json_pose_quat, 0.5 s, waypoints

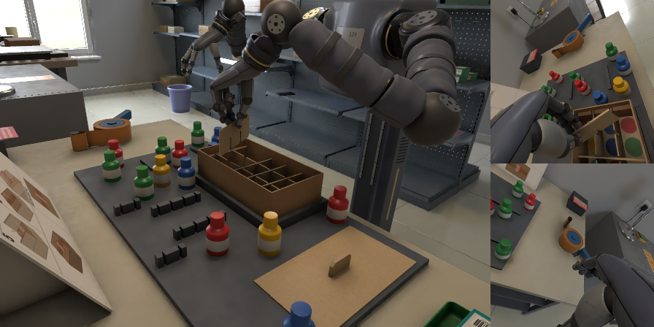R 472 -246 191, 0 0 -100, 100 0 0, 96, tips 15 -12 123, 21 106 124, 4 106 125, -13 107 122, -28 104 102. L 549 195 167, -2 3 -100, -63 77 4, 1, tips 14 -38 125, 23 -54 125, 7 -54 125, -10 -41 62, -21 -40 56. Base. Camera 824 847 386, -38 -83 -41, -91 41 3
{"right": {"position": [0.472, -0.246, 0.191], "rotation": [0.000, -0.707, -0.707, 0.000], "gripper": 0.096, "thumb": [0.015, -0.012, 0.123], "index": [0.021, 0.106, 0.124], "middle": [0.004, 0.106, 0.125], "ring": [-0.013, 0.107, 0.122], "little": [-0.028, 0.104, 0.102]}, "left": {"position": [0.549, 0.195, 0.167], "rotation": [0.005, 0.335, -0.942, -0.019], "gripper": 0.001, "thumb": [0.014, -0.038, 0.125], "index": [0.023, -0.054, 0.125], "middle": [0.007, -0.054, 0.125], "ring": [-0.010, -0.041, 0.062], "little": [-0.021, -0.040, 0.056]}, "base": [0.000, 0.000, 0.000]}

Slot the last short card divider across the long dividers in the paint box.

{"left": {"position": [0.536, 0.178, 0.157], "rotation": [0.003, 0.249, -0.968, -0.019], "gripper": 0.000, "thumb": [0.014, -0.041, 0.124], "index": [0.023, -0.053, 0.125], "middle": [0.006, -0.051, 0.125], "ring": [-0.010, -0.041, 0.063], "little": [-0.021, -0.040, 0.057]}}
